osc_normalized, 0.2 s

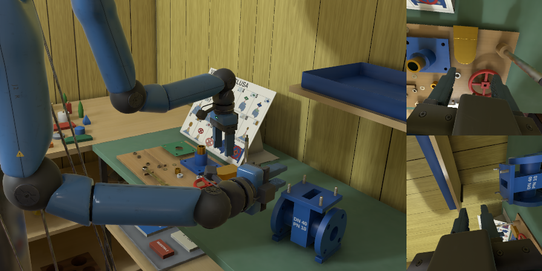R 535 -12 1043, 67 74 -5, -2 -5 -100, 25. L 431 453 909, 3 0 -100, 46 -89 1, 66. Base. Camera 373 -938 1497, 0 93 -37, 100 1 2

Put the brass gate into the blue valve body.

[0.017, 0.051, 0.004, 0.065, -0.025, -0.021, 0.47, 0.107, 0.206, -0.179, -0.006, 0.028, 0.091, -0.40, 0.000, 0.000, 0.000]
